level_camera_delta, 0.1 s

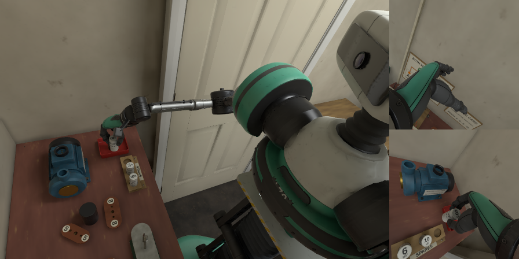R -192 661 556, 0 100 -1, -94 0 34, 23, tips 15 28 124, 24 66 125, 6 66 125, -10 41 57, -22 41 52. L -62 242 -74, -89 30 33, 37 8 93, 96, tips 15 12 123, 21 -106 124, 4 -106 125, -13 -107 122, -28 -104 102. Base. Camera 1671, 12 69 71, 98 -18 0

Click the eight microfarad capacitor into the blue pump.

R468461488500499500485t501516495i499493498m500491497r500502499l500501499 L500500500 B500500500
